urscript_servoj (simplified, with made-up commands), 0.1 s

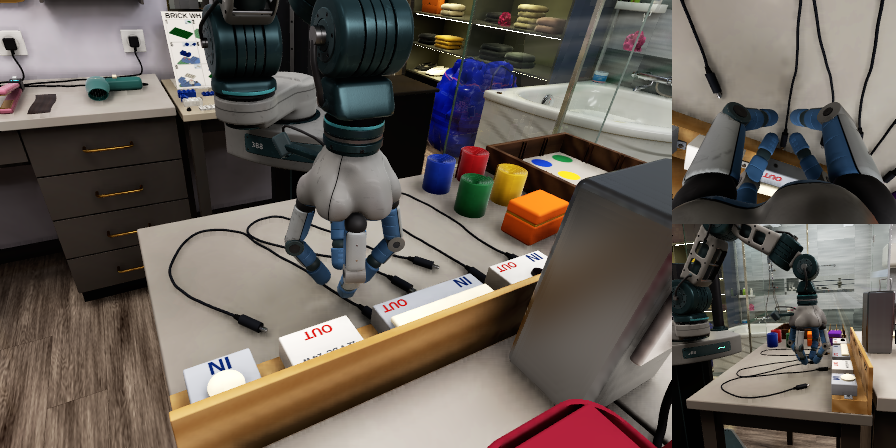R joints 4 -45 27 102 0 51 -71, 523 255 51, 0 0 -100, -39 92 0, 29, tips 0 -24 157, 24 0 157, 0 24 157, -25 0 158. Torso joints 576. Base. Camera 908 334 360, -83 -20 -53, -26 96 5
servoj([0.0632, -0.7904, 0.4765, 1.7732, -0.0030, 0.8911, -1.2408])
rq_move(209)
set_thumb([0.000, -0.024, 0.157])
set_index([0.024, 0.000, 0.157])
set_middle([0.000, 0.024, 0.157])
set_ring([-0.025, 0.000, 0.158])
set_torso([0.576])
set_base([0.000, 0.000, 0.0000])

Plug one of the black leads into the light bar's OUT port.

servoj([0.0599, -0.7876, 0.4815, 1.7735, -0.0029, 0.8859, -1.2227])
rq_move(208)
set_thumb([0.000, -0.025, 0.157])
set_index([0.025, 0.000, 0.157])
set_ring([-0.024, 0.000, 0.158])
set_base([0.000, 0.000, 0.0002])
